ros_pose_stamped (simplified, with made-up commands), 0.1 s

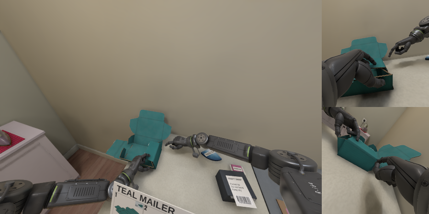R 547 -132 856, 11 33 -94, 50 80 34, 0, tips 28 66 79, 24 92 102, 5 34 54, -8 32 49, -19 31 46. L 472 26 866, 35 -68 -64, -84 7 -53, 31, tips 12 -9 105, 13 -70 105, 5 -37 57, -8 -34 51, -18 -34 46. Base. Camera 140 -11 1449, 83 -8 -55, -10 -100 0
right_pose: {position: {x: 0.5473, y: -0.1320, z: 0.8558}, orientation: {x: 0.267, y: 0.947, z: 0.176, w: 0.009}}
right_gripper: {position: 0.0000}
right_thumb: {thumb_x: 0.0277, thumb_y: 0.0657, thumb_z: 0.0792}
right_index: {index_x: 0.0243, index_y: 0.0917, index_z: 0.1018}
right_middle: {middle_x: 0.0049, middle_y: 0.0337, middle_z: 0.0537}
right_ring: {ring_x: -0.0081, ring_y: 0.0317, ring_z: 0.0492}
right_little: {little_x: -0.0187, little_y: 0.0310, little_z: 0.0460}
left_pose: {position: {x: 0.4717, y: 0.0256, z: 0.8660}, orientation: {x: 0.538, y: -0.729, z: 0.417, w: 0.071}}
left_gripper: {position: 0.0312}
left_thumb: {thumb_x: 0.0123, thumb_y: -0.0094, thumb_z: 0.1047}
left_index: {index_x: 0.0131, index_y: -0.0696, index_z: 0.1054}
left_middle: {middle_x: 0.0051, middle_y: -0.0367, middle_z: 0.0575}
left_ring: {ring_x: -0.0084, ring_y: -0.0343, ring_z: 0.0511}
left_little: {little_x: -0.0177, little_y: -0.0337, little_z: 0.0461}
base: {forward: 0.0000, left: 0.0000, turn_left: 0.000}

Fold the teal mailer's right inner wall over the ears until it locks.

right_pose: {position: {x: 0.5846, y: -0.1431, z: 0.8118}, orientation: {x: 0.252, y: 0.936, z: 0.245, w: -0.002}}
right_thumb: {thumb_x: 0.0278, thumb_y: 0.0657, thumb_z: 0.0799}
right_index: {index_x: 0.0242, index_y: 0.0913, index_z: 0.1023}
right_middle: {middle_x: 0.0049, middle_y: 0.0334, middle_z: 0.0541}
right_ring: {ring_x: -0.0082, ring_y: 0.0313, ring_z: 0.0499}
right_little: {little_x: -0.0186, little_y: 0.0311, little_z: 0.0459}
left_pose: {position: {x: 0.4728, y: 0.0261, z: 0.8637}, orientation: {x: 0.539, y: -0.729, z: 0.415, w: 0.074}}
left_gripper: {position: 0.0162}
left_thumb: {thumb_x: 0.0130, thumb_y: -0.0122, thumb_z: 0.1046}
left_index: {index_x: 0.0127, index_y: -0.0647, index_z: 0.1053}
left_middle: {middle_x: 0.0051, middle_y: -0.0367, middle_z: 0.0579}
left_ring: {ring_x: -0.0085, ring_y: -0.0346, ring_z: 0.0512}
left_little: {little_x: -0.0181, little_y: -0.0336, little_z: 0.0465}
